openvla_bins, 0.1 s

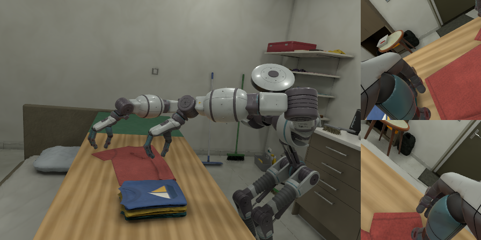R -441 140 1375, -13 97 21, -92 -4 -39, 33, tips 21 31 153, 30 84 154, 6 84 155. L -103 149 1115, -12 97 22, 93 2 38, 32, tips 21 -32 153, 30 -85 155, 6 -85 154. Base. Camera 551, 11 -97 -22

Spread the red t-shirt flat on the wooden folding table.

128 128 128 128 128 128 70 128 128 128 128 128 128 128 128 128 128 127 128 128 128 128 69 128 128 128 128 128 128 128 128 128 128 128 128
